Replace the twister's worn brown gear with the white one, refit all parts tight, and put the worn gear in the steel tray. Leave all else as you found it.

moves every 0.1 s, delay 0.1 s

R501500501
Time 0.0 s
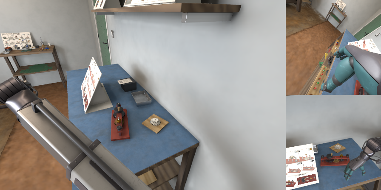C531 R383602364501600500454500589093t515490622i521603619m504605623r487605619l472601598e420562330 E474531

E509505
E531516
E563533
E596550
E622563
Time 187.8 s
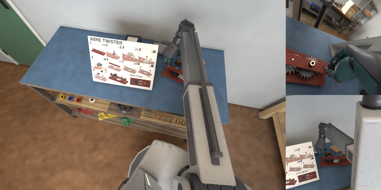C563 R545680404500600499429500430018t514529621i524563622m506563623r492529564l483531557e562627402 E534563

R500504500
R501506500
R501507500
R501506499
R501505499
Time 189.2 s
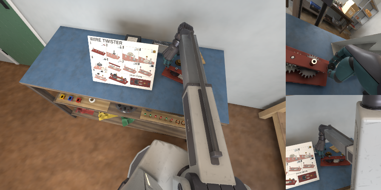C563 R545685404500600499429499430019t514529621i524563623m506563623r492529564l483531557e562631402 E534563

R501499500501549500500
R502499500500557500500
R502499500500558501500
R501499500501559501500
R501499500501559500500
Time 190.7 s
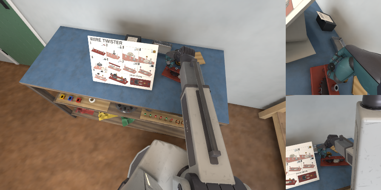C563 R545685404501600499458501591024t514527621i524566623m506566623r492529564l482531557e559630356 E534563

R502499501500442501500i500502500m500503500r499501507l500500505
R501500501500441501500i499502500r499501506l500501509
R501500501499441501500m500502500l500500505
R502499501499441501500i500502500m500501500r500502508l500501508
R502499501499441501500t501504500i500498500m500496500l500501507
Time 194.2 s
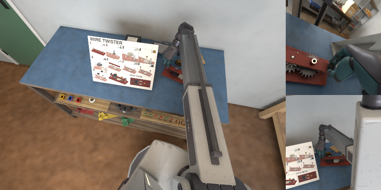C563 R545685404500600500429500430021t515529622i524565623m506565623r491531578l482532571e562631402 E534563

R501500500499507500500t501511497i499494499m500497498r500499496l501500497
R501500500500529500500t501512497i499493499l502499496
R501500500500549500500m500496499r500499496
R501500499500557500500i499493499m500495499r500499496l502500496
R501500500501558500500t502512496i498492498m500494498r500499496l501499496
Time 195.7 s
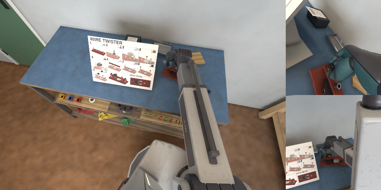C563 R545685404500600499483501598022t514528622i524565623m506565622r492530572l483530562e554630353 E534563

R501500500500447500500t500497500m500504500
R501499501500443501500l500500501
R502499501500441501500i500502500m500502500r500501503l500500503
R502500501500440501500t501500500i500502500
R502500501499441501500r500501503l499502505
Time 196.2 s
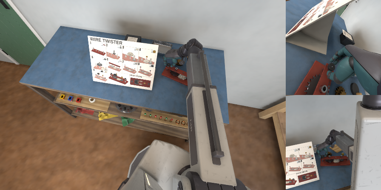C563 R545685404502600500410501544029t514525622i524569623m506569622r492530573l483530563e569631371 E534563

R501499501499441501500t501501500i500499500r499501503l499502507
R501499500499441501500t500505500i500495500m500497500
R501499500499443500500
R501498501498461500500i500494500m500496501
Rt500499500i500495499m500496500l500501501
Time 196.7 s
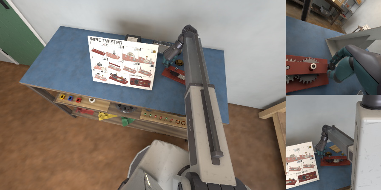C563 R545685404500600501420500440024t515528622i524566623m506568622r491532578l482532570e565631398 E534563

R501500500499516500500i500499500m500496500
R501500499500543499500t500502500i499497500m500499500
R501500499500556500500t501508498i499495499m500498499r500499497l501500499
R501500500500558501500t501514496i499492498m500495498r501499496l501499496
R501499500500559501500t502516495i499492498m500494497l502499496
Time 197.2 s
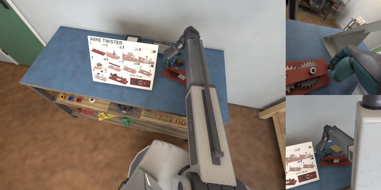C563 R545685404501600499403501475020t515529622i524564623m506565623r491532578l482532570e569631390 E534563

R501499500501559500500r500499496l502499496
R501499500501558500500m499494498r500499496l502500496
R501499500501559500500t503512496m499495498l501500497
R501500500501557499500t501505499i499497500m500498500r500500499l500500501
R501499500501555499500t500499500i500501500m501500500r500501502
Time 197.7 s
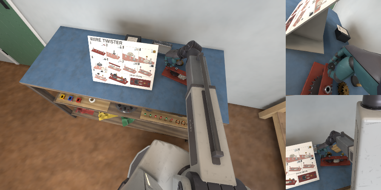C563 R545685404500600498434502575018t514530622i524563623m506563622r492530573l484531563e565631362 E534563

R501499500502539499500m501501500
R500499500502517499500t500499500l500500502
R501500500501490500500t500499500i500501500m500501500
R502500500500465500500t500498500i500503500m500502500
R501500500500450500500t500497500i500505500m500504500
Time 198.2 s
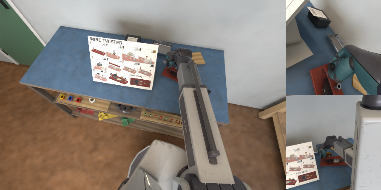C563 R545685404501600499470501595023t514528622i525565623m507566623r492531575l483531566e559630356 E534563

R501499501500444501500i500503499m500504499
R501499501500441501500m500502500r500500501l500501501
R502499501500441501500t501499500i500502499r500500502l500501502
R502499501500441501500m499501501l500501503
R501499501499441501500
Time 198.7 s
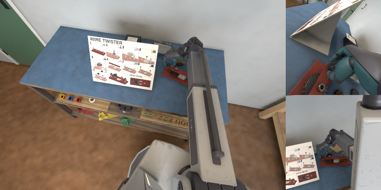C563 R545685404502600500405502532029t514525622i524569622m507570622r492531576l483531567e570631374 E534563

R501499500499441501500t501504500i499500500m500498500r499500501l499501503
R501499501499441501500t501505500i499496501m500495500
R501499501498452501500i499492500m500495500l500501502
R500499501498475500500t500504500i500495500m500495500
R501499500t500499500i500495499m500495500
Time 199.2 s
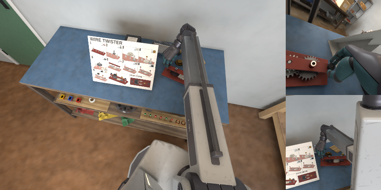C563 R545685404499600501425500434023t515528622i524566623m506566623r491531578l482532570e563631400 E534563

Rt500504498m500498499
Rt501510497i499495499m500497498r501499496l501499497
R501500500500511500500t501511497i499495499
R501500500500534500500m500496498r500499496l502499496
R501499499500552500500i499494499r500499496l502500496
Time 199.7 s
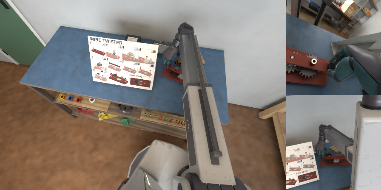C563 R545685404500600500425500434019t515530621i524565623m506564622r492531576l482531568e563631401 E534563

R501499499500558500500t501511497i499493499m499495499r500499496l502500496
R501500500501558501500t502513496m499494498r500499496l501499496
R501500500501559500500t503515495i499493498r500499496l500499496
R501500499501559500500r500499496l500499496
R501500499501559500500r500499496
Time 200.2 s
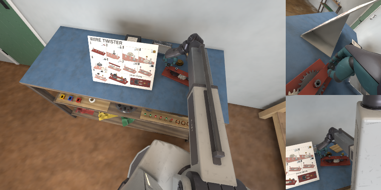C563 R545685404501600498405501532018t515530622i524563623m506563622r492529571l484530561e570631375 E534563

R500500500501557500500t501508498i499496499m500497499r500500499l501500500
R500500500501555499500t500501500i500499500m500499500r500501502l500500502
R500499500502547499500t500499500i500501500m500501500
R500499500502526499500
R501500500501501499500t501499500i500501500m500501500
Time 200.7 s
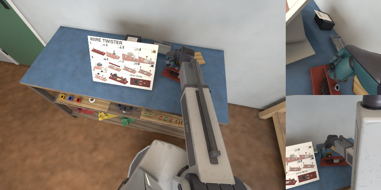C563 R545685404500600498478502598021t514529622i524564623m506564623r492529570l484530560e555630354 E534563

R501500500500475499500i500501500m500501500
R501500500500456500500t501496500i500504500m500504500
R502500500500446501500t500497500i500504500
R502499501500442501500i500504500r500500501l500501502
R501499501500441501500m500502500r500501503l499501504
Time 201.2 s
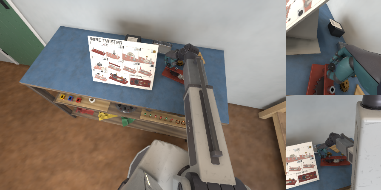C563 R545685404501600499434502575028t515525622i524568623m506568623r492529571l483530561e564631362 E534563

R501500501500441501500
R502500501499441501500r500501503
R502499500499441501500t500502500i500499500m501499500r499501505l500502507
R501499500499441501500t500505500i500496500m501496500
R501499501499445500500
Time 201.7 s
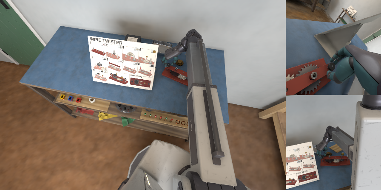C563 R545685404500600501407500464029t515526622i524570623m506569623r491531577l483532568e567631395 E534563

R501499501498466500500t500505500i500496500m500496500
R501499500498491500500t500499500i500496500m500496500r500500499l500500501
R501499499499522500500t500499500i500495500m500496500
R501500499500547499500t501504499i499499500m500499500
R501500500500557500500t501511497i499497499m499497498r500499496l500500498
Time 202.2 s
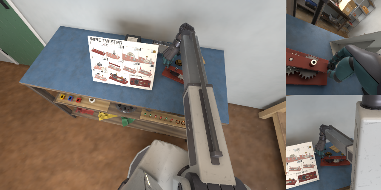C563 R545685404500600500419500441022t515528622i524565623m507565623r491531579l482532570e565631399 E534563

R501499500500558501500t502516495i498495498m499494497l501499496
R501499500500558500500i499493498r500499496
R500499500501559500500t502515495i499492498m500493498r501499496l502500496
R500499500501560500500m500494498r501499496l502500496
R500499499501559500500t501511497i499495499m500496499r500499497l501500498
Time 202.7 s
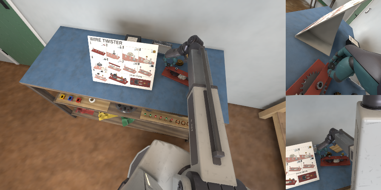C563 R545685404501600498410501543018t514530622i524564623m506563622r491530575l483531566e569631372 E534563

R501499500502556499500t501504499i499499500m500499499r499500501l500500501
R501499500502553499500t501500500i500501500m500501500r499501503
R500499500502535500500t501499500i500501500l499500502
Ri500501500m500501500l499500502
R501500500500485499500t501499500i500501500
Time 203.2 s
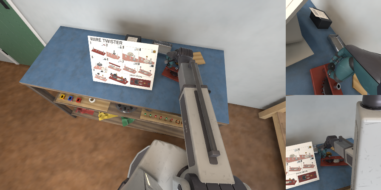C563 R545685404500600499482501598021t514529622i524565623m506565623r491530575l483531565e554631354 E534563

R502500500500461499500t501498500i500503500m500503500l500500501
R502499501500449500500t500497500
R501499501500444501500
R501499501500442502500t500498500i500502500m500502500r500500501l500500502
R502499501500441502500m500502500l500501502
